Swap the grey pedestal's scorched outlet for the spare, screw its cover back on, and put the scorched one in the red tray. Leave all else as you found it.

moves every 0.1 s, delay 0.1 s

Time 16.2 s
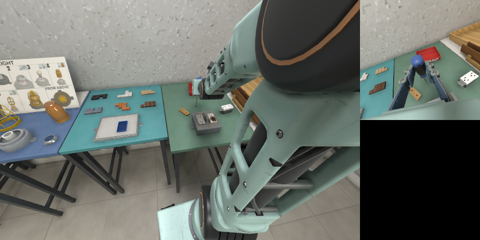C546 R525592402499547588600500501032e526502272

R500516500
R500513500
R500510500
hold
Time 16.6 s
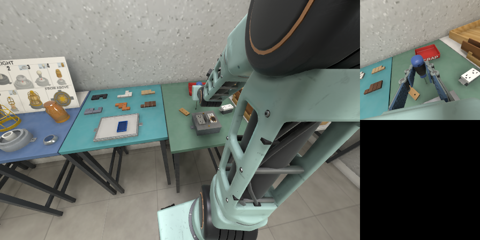C546 R525597403499546589600500501032e527503278

hold
hold
R500506500497500500500
R500506501495500500500
R500506500490500500500
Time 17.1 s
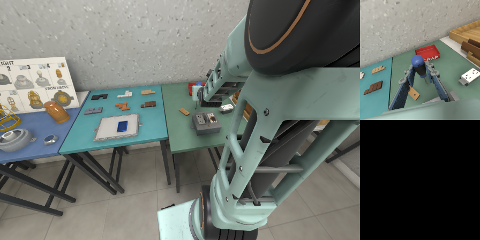C546 R525597403499546589600500501032e527503279

R500506500485500500500
R500506500481500500500
R501506500480500500500
R501506500479500499500
